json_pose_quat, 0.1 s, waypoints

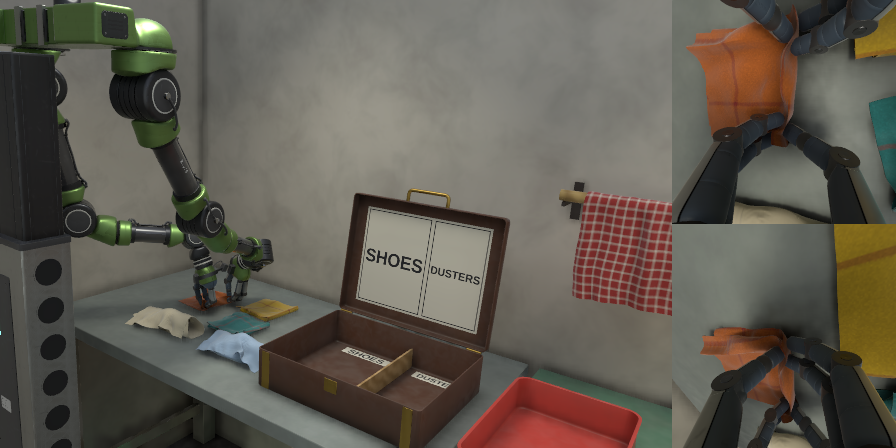R 575 -7 810, -3 33 -94, -16 -93 -33, 0, tips 0 -8 146, 12 11 146, -12 7 148. L 477 9 810, 25 25 -94, -17 -94 -29, 0, tips 0 7 143, 12 -8 147, -12 -12 145. Base. Camera -780 -1379 1532, 80 56 -23, 58 -81 5
{"right": {"position": [0.575, -0.007, 0.810], "rotation": [0.168, -0.983, 0.075, 0.026], "gripper": 0.000, "thumb": [0.000, -0.008, 0.146], "index": [0.012, 0.011, 0.146], "middle": [-0.012, 0.007, 0.148]}, "left": {"position": [0.477, 0.009, 0.810], "rotation": [0.138, -0.979, 0.101, -0.112], "gripper": 0.000, "thumb": [0.000, 0.007, 0.143], "index": [0.012, -0.008, 0.147], "middle": [-0.012, -0.012, 0.145]}, "base": [0.000, 0.000, 0.000]}

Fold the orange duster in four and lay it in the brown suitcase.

{"right": {"position": [0.576, -0.009, 0.808], "rotation": [0.167, -0.983, 0.076, 0.025], "thumb": [0.000, 0.007, 0.139], "index": [0.012, 0.004, 0.143], "middle": [-0.012, -0.008, 0.141]}, "left": {"position": [0.476, 0.007, 0.808], "rotation": [0.137, -0.979, 0.102, -0.112], "thumb": [0.000, -0.002, 0.140], "index": [0.012, 0.003, 0.142], "middle": [-0.012, -0.006, 0.143]}}
